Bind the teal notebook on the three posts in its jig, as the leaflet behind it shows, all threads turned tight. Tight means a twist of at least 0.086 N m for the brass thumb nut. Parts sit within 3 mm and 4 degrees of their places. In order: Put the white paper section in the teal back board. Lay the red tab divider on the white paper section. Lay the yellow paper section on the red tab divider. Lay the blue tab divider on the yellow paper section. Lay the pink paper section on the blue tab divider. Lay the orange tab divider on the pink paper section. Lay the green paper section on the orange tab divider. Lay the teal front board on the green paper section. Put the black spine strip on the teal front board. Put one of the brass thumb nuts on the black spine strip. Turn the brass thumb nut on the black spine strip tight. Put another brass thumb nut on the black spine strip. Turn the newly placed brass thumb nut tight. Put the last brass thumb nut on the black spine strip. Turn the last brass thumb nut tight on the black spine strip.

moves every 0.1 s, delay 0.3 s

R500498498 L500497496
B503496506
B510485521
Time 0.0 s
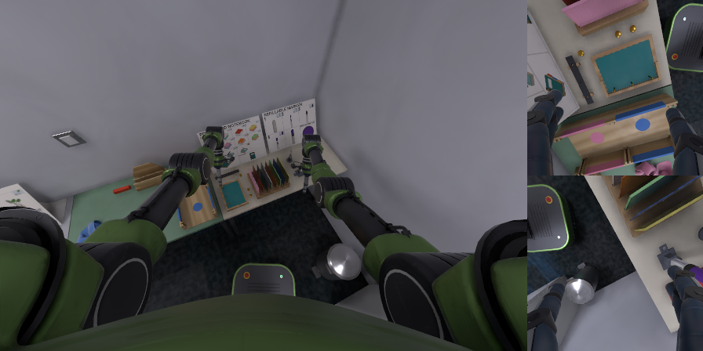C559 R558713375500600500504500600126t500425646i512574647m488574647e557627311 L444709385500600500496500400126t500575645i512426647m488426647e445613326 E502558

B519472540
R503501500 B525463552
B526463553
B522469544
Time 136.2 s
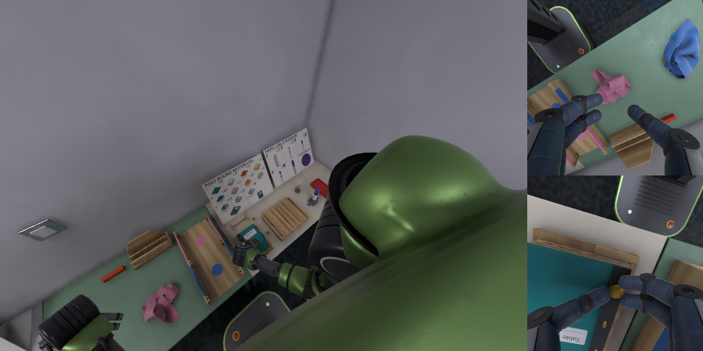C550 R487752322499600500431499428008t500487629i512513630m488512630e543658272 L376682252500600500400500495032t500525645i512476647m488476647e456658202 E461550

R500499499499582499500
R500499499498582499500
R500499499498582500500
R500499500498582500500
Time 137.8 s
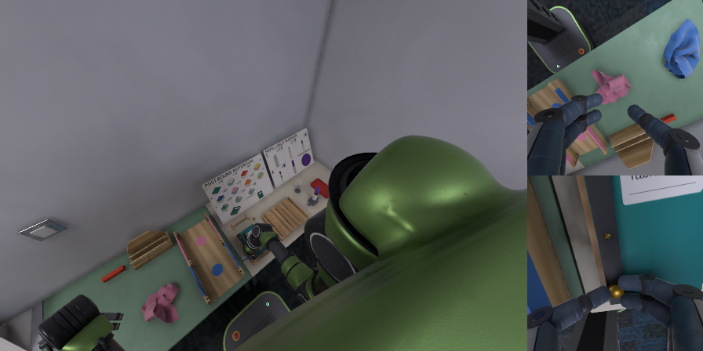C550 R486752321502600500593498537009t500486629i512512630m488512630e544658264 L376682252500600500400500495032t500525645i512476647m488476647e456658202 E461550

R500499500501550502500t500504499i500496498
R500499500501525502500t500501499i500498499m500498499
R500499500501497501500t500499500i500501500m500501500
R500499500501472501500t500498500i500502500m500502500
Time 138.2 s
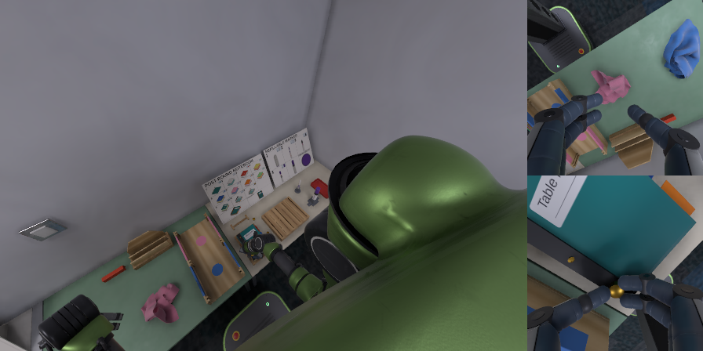C550 R487752321501600499595498469009t500486630i512512630m488512630e551656258 L376682252500600500400500495032t500525645i512476647m488476647e456658202 E461550

R500500500501455500500t500497500i500503500m500504500
R499500499501441501500t500496500i500504500m500504500
R499499499500429501500
R499498500500422501500m500502500
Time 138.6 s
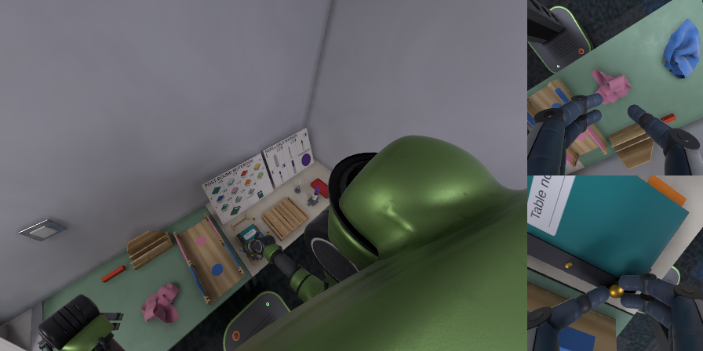C550 R487752321501600500598499482013t500484630i512514631m488514631e550656258 L376682252500600500400500495032t500525645i512476647m488476647e456658202 E461550

R500497500499419501500i500501500
R500498500499418500500i500501500
R501498499499418500500
R501499499499418499500
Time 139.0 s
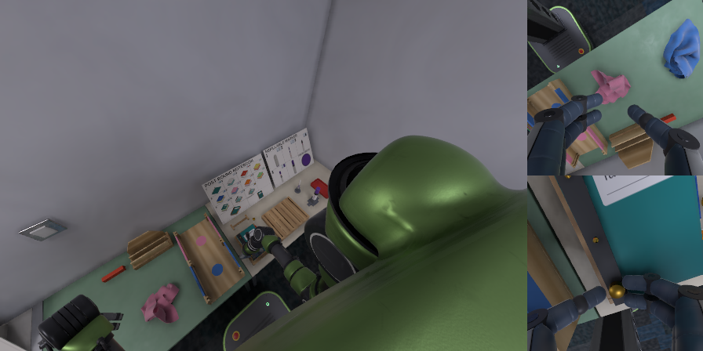C550 R486752321500600502582499557019t500481630i512517631m488517631e543658265 L376682252500600500400500495032t500525645i512476647m488476647e456658202 E461550

R502499499499418499500
R502499499499418498500
R502499499500418498500
R501499499500418498500
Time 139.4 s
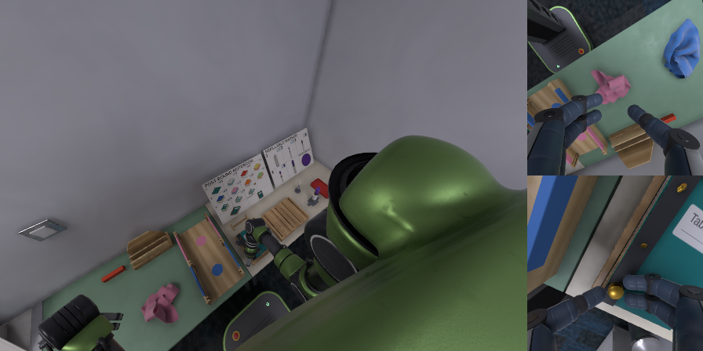C550 R487752321499600501507499600019t500481630i512517631m488517631e536659276 L377682252500600500400500495032t500525645i512476647m488476647e456658202 E461550

R501499500500418499500
R501499500500419499500
R501499500500419499500
R501499499501418499500
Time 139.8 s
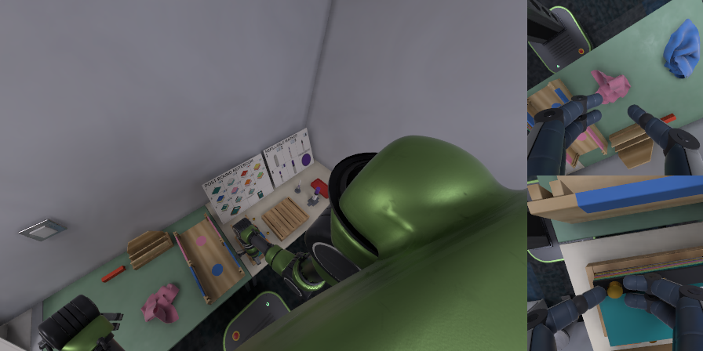C550 R487752321499600501427499568019t500481630i512517631m488517631e532658280 L377682251500600500400500495032t500525645i512476647m488476647e456658201 E461550

R501499499501418499500
R501499500501418499500
R501499500501418499500
R501499500501418499500
